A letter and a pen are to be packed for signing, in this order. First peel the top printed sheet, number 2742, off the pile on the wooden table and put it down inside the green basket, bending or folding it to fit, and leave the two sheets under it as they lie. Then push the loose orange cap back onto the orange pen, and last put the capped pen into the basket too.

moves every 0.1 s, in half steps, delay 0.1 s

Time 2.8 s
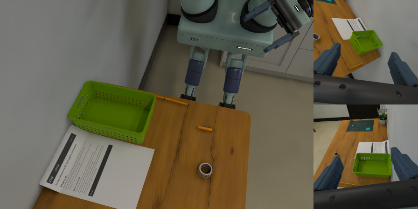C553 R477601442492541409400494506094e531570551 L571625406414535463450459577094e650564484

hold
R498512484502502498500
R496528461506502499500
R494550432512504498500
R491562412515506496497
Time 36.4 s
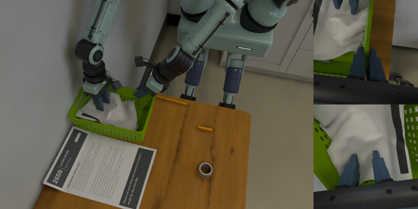C553 R457700400505599491459493409028e487598455 L487694407443582510527507596010e569599435

R514406476491500493500
R519404466487498492500
R519412465485498490500
R517426470487498492500
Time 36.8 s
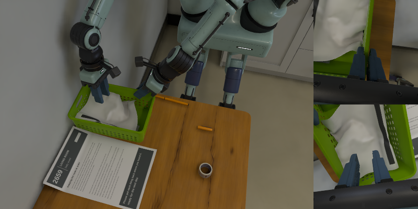C553 R460682395510598483459489410028e489589461 L487694407443582510527507596010e569599435

R511454481493500495500
R505478491496500497500
hold
hold
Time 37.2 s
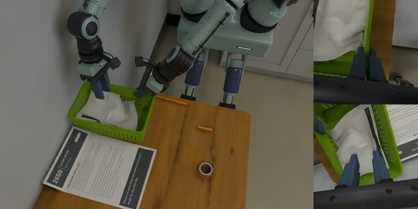C553 R462676392512597480459487410028e490588462 L487694407443582510527507596010e569599435

hold
L500500500500500500519
hold
hold
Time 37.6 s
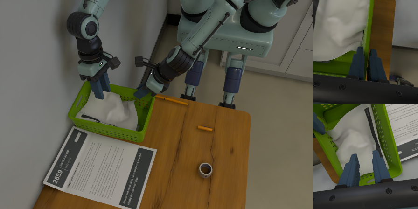C553 R461676392513597480459487410028e490588462 L487694407443582510527507596029e569599435

hold
L500496500
L500478500
L502454498
L517434494
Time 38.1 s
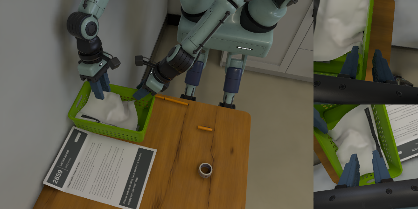C553 R461676392513597480459487410028e490588462 L487690407443582510527507596029e570597436

R506500503500500498503 L539426486500500500505
R531502509501498494500 L571444474502502498500
R564506516501496490505 L597468458504500499504
R598508523500494486500 L615490450504500499500
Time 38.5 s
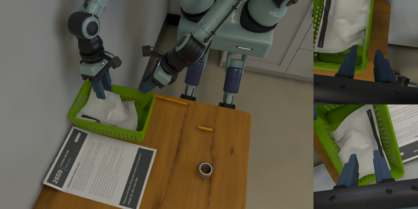C553 R466677394516597480459488409035e490586463 L498680403444582511527506596037e579589436

R617508528500494484504 L619498449504500499505
R627510531501492480500 L619502449504502499500
R631510532501492480504 L619508449507502497500
R631514532501492478500 L617518449
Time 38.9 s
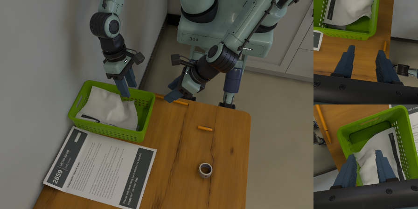C553 R485678398525595481462492408043e493582467 L516680395444582513527504596042e589586432

R630516534501492478500 L613530450506500499500
R628526533503492480500 L604548455e542522466
R623536531503492482500 L593564459502500498503
R615552527502494486500 L576570467
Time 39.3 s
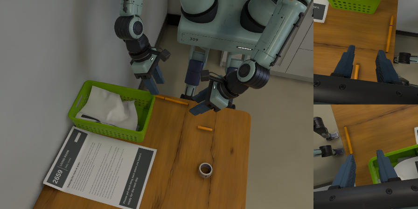C553 R511683405539591484466498406043e496578469 L538687386444582515528501596042e600589424

R601566527500496490503 L561564473
R586568523499498492500 L537540483502500500500
R568560518499498494500 L517520492
R541538512
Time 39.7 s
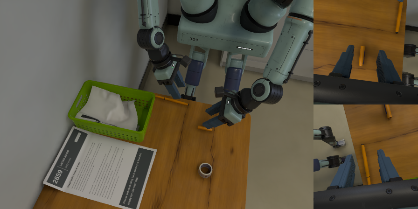C553 R527694409544588485468500405046e496582463 L546696382445582516528500596045e603595420

R519518507
hold
hold
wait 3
R505524493500500500492 L496524497500496500491
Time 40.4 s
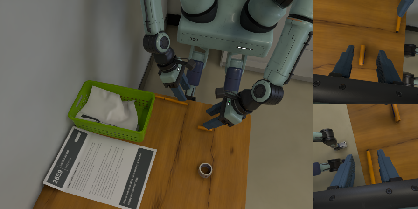C553 R529696410545588485468500405046e496584462 L546696382445582516528500596045e603595420

R510546487500500500489 L493546495500494500488
R512556488 L493558495500492500500
R508548489 L493548495
R505534497 L498534498
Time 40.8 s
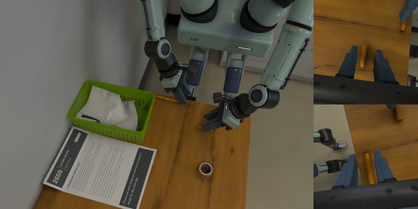C553 R531703408545588485469500405035e494590456 L545703382444582515525500597033e602600417

R502524498 L498522500
R500512500 L500512500
hold
hold
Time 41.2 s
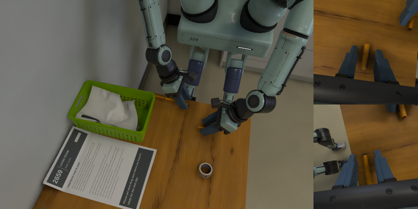C553 R531707408545588485469500405035e494592455 L545707382444582514524500597033e602602416

R500500500
hold
R500500500500500500466 L500500500500500500466
R500500500
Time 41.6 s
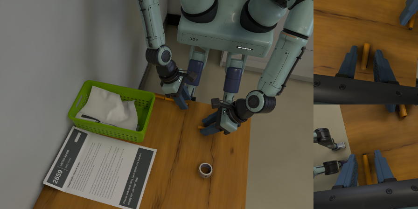C553 R531707408545588485468500405020e494592455 L545707382444582514524500597019e602602416

hold
hold
R500496500 L500496500
R500474500 L500474500
R498450498e508466526 L498448500500498500500
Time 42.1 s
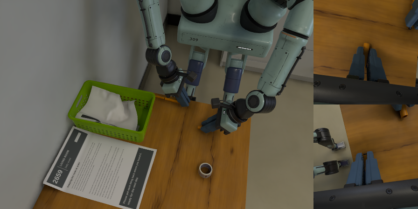C553 R531706408545588485468500405008e494591455 L545706382444582514524500597012e602601416

R494434487503506496500 L491430505504494503500
R487432476503512492500 L482428509509488505500
R481440465504524486500 L478442513515478508500
R478450458505532482500 L476454511520470513500
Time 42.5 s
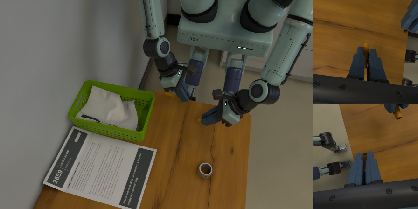C553 R529695404547587483462503408008e495585460 L543694383441580513517496598012e603594420

R475458454507538481500 L476462513522466515500
R471460449507538479500 L474462512524464516500
R472460445507538479500 L472462514524464516500
R470460445505538479500 L470462514524464516500
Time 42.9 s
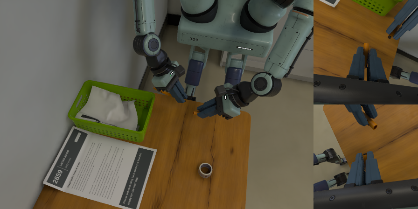C553 R525688397552582476445511417008e494585462 L539688385432573511499485599012e606591422

R470460445505540479500 L470462514524464516500
R470460445505540479500 L472462514524462516500
R470460443507540479500 L472462514524462516500
R468462445507538479500 L472462514524464516500
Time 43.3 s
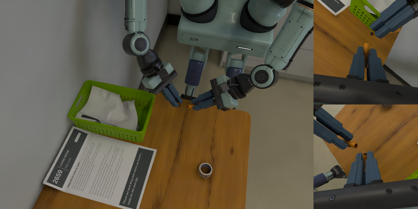C553 R520680386556575465427524436008e492586462 L533681388423564503477467592012e610587424

R468462445505538479500 L472462512522464515500
R468462445505538479500 L472462512522464515500
R468460445505540479500 L472462512524464516500
R468460445507540479500 L472462514524464516500
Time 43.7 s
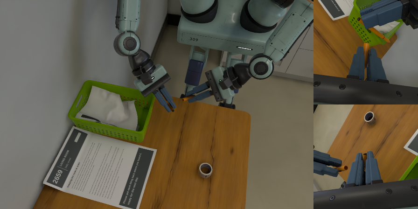C553 R514673376556570455418537456008e492587461 L528674390418556494461452579012e613584426

R468460445507540479500 L472462512524464516500
R468460445507538481500 L472462514524464516500
R466460444505538481500 L474464512524462516500
R466460444505538481500 L474462512524462516500
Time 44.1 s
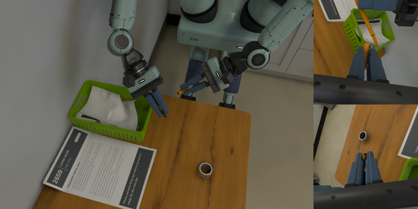C553 R508666366552565445416549478008e493588460 L523667392415550483451437560012e614581429

R466462444505540479500 L474464510522462515500
R466462444507540479500 L474464508522464515500
R466462444507540479500 L475468502522466515500
R468460447505540479500 L476472496520470513500
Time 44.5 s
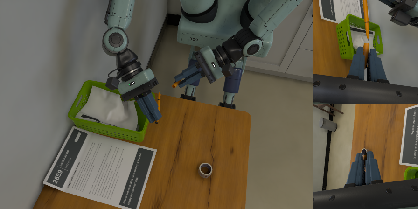C553 R502659356546561436420560500008e494589457 L518661394416545470446425539012e611577433

R468464455505538481500 L477478480513480508500
R477470466505534481500 L478484468
R489482492504524488500 L486492472
R504492517 L494496483500498500500
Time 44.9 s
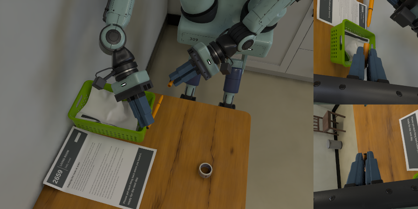C553 R497654349538559429430568519008e496588456 L514658390417544466446421530012e609577434

R507496523 L499498496
R504498517
hold
hold
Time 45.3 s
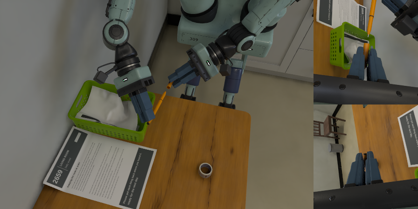C553 R498653352537559428430569520008e495586459 L514657389417544465446421530012e608577434

hold
L497500495
L493500491
L491498482
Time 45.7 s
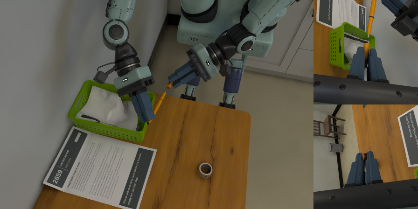C553 R498653353537559428430568520008e495586459 L514657388417544465446421530012e608578433

L491498478
L490496472
L488498470
L487496468
